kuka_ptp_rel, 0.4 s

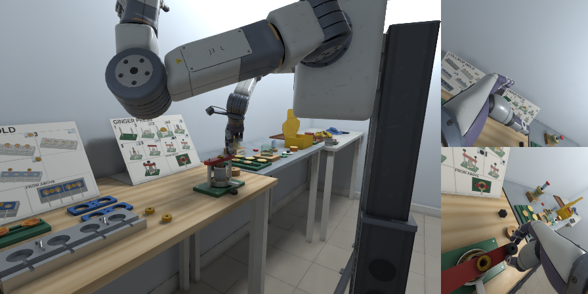R joints 95 31 -127 123 -121 93 -20, 424 -201 145, -1 0 -100, 48 -88 0, 32, tips 15 23 124, 24 70 125, 7 71 125, -10 41 66, -22 40 59. L joints 62 35 -13 117 63 -85 96, 552 137 606, 24 -91 -34, -95 -29 9, 96, tips 15 12 123, 21 -106 124, 4 -106 125, -13 -107 122, -28 -104 102. Torso joints 836. Base. Camera 2 779 368, 42 -89 -19, -90 -43 1

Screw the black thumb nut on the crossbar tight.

R: PTP_REL {A1 -3.11, A2 18.76, A3 0.08, A4 8.72, A5 -29.41, A6 -18.10, A7 -42.85}
R: GRIP(32.4)
L: PTP_REL {A1 0.18, A2 -0.10, A3 0.06, A4 -0.04, A5 0.00, A6 -0.20, A7 0.02}
SET_torso({t1 -1.0})
